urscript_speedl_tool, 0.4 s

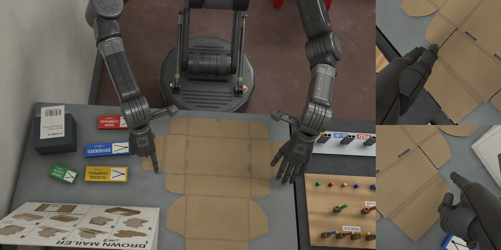R -101 1110 441, -9 89 44, 18 45 -88, 0, tips 26 83 88, 27 145 95, 6 40 64, -9 33 63, -17 28 72. L 356 1111 419, 11 91 40, 23 -41 88, 30, tips 56 -104 74, 27 -143 96, 4 -153 102, -17 -145 97, -39 -118 91. Base. Camera 1920, 3 91 41, 100 -3 0

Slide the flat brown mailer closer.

speedl(in_tool([-0.022, 0.016, 0.005, 0.03, 0.00, -0.02]), a=5) # right
rq_move(255) # right
set_thumb([0.000, 0.000, 0.000]) # right
set_index([0.000, 0.000, 0.000]) # right
set_middle([0.000, 0.000, 0.000]) # right
set_ring([0.000, 0.012, -0.010]) # right
set_little([-0.003, 0.003, -0.013]) # right
speedl(in_tool([0.001, -0.001, 0.001, 0.00, 0.00, 0.00]), a=5) # left
rq_move(177) # left
set_thumb([0.000, 0.000, 0.000]) # left
set_index([0.000, 0.000, 0.000]) # left
set_middle([0.000, 0.000, 0.000]) # left
set_ring([0.000, 0.000, 0.000]) # left
set_little([-0.001, -0.007, -0.007]) # left
set_base([0.000, 0.000, 0.000])
